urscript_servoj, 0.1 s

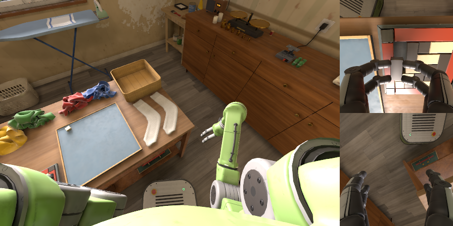R joints 17 -38 62 90 65 -154 -43, 359 -284 71, 0 0 -100, 0 100 0, 126, tips 18 -74 147, 18 74 147, -18 74 147, -18 -74 147. L joints 76 -10 43 81 118 151 -21, 177 575 51, 1 0 -100, -45 89 0, 20, tips 18 19 130, 18 -18 130, -18 -18 130, -18 18 130. Torso joints 692. Base. Camera 101 -4 746, 55 -4 -84, -8 -100 0
servoj([0.3053, -0.6557, 1.0840, 1.5771, 1.1334, -2.6815, -0.7433]) # right
rq_move(0) # right
set_thumb([0.018, -0.074, 0.147]) # right
set_index([0.018, 0.074, 0.147]) # right
set_middle([-0.018, 0.074, 0.147]) # right
set_ring([-0.018, -0.074, 0.147]) # right
servoj([1.3232, -0.1661, 0.7492, 1.4057, 2.0592, 2.6312, -0.3748]) # left
rq_move(214) # left
set_thumb([0.018, 0.019, 0.130]) # left
set_index([0.018, -0.018, 0.130]) # left
set_middle([-0.018, -0.018, 0.130]) # left
set_ring([-0.018, 0.018, 0.130]) # left
set_torso([0.692])
set_base([0.000, 0.000, 0.0000])

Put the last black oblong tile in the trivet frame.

servoj([0.3047, -0.6554, 1.0836, 1.5773, 1.1326, -2.6814, -0.7432]) # right
servoj([1.3425, -0.1503, 0.7400, 1.3960, 2.0497, 2.6312, -0.3482]) # left
rq_move(244) # left
set_thumb([0.018, 0.015, 0.128]) # left
set_index([0.018, -0.011, 0.127]) # left
set_middle([-0.018, -0.010, 0.126]) # left
set_ring([-0.018, 0.009, 0.125]) # left
set_base([0.000, 0.000, -0.0002])
